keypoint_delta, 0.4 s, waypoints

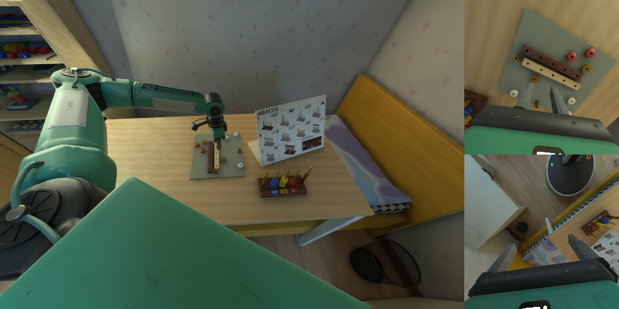R 517 196 21, 0 100 0, -89 0 45, 110. L -69 536 499, -1 100 -1, -34 0 94, 37. Base. Head 27 51. Camera 660, 0 78 63, 100 0 0

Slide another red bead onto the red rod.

R500500500500500501500500501 L401565547498500500504500503 B500500500 E499500
